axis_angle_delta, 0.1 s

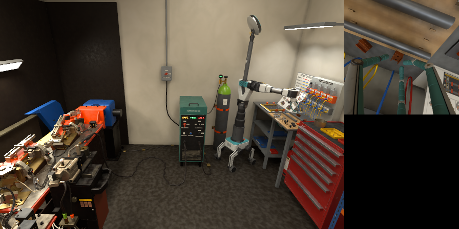R 532 -458 922, 31 -25 -92, 62 78 0, 35, tips 0 -49 200, 10 6 200, -10 6 200. Base. Camera -2081 -1893 1830, 43 83 -36, 89 -46 0

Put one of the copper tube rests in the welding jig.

position: 0.6 -0.3 -0.7; rotation: -0.86 0.51 0.00 0.5; gripper: 3.5; thumb: 0.0 0.0 0.0; index: 0.0 0.0 0.0; middle: 0.0 0.0 0.0
base: 0.0 0.0 0.0
